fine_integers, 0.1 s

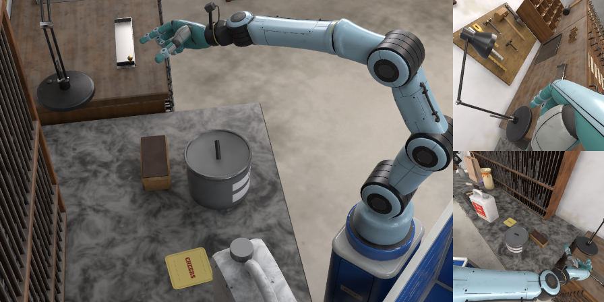R 938 172 205, 41 87 -26, 87 -47 -19, 78, tips 18 -11 147, 18 117 149, 7 52 89, -12 48 79, -25 46 71. Camera -149 1245 1378, 42 -54 -72, -80 -60 -2
93789,17240,20545,-18178,-9172,-12272,7824,1806,-1130,14741,1796,11728,14940,711,5221,8893,-1182,4813,7903,-2530,4636,7138

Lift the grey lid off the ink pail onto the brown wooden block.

90906,18260,20710,-18427,-11021,-11930,6478,1806,-43,14799,1794,10790,14928,710,5191,8922,-1186,4827,7854,-2507,4642,7121
